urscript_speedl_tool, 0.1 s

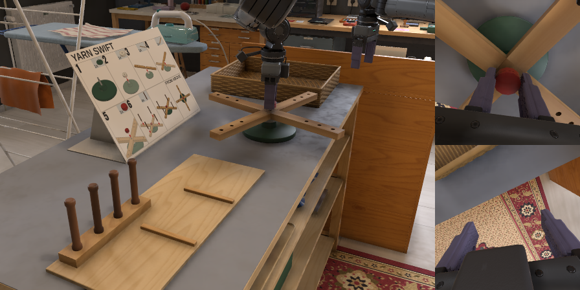R 493 358 1454, 0 100 0, 65 0 76, 94. L 153 409 1179, 0 100 0, 22 0 97, 35. Base. Camera 503, 0 42 91, 100 0 0

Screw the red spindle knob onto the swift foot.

speedl(in_tool([0.000, 0.000, 0.000, 0.00, 0.00, 0.00]), a=5) # right
rq_move(0) # right
speedl(in_tool([0.000, 0.000, 0.000, -0.01, 0.00, 2.25]), a=5) # left
rq_move(187) # left
set_base([0.000, 0.000, 0.00])
